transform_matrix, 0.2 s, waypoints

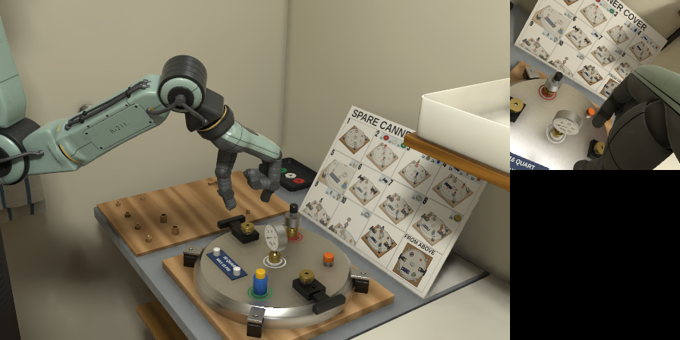R 151 -468 225, 0 -1 -100, 56 -83 1, 31, tips 19 22 149, 20 90 150, 8 52 90, -13 48 79. Base. Camera -766 -605 696, 90 13 -41, 15 -99 3
matrix: 0.830 0.558 0.005 0.151 0.558 -0.830 -0.009 -0.468 -0.001 0.010 -1.000 0.225; gripper: 0.031; thumb: 0.019 0.022 0.149; index: 0.020 0.090 0.150; middle: 0.008 0.052 0.090; ring: -0.013 0.048 0.079
base: 0.000 0.000 0.000

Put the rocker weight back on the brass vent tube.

matrix: 0.849 0.529 -0.002 0.105 0.529 -0.849 -0.002 -0.447 -0.002 0.001 -1.000 0.224; middle: 0.008 0.053 0.089; ring: -0.013 0.049 0.079
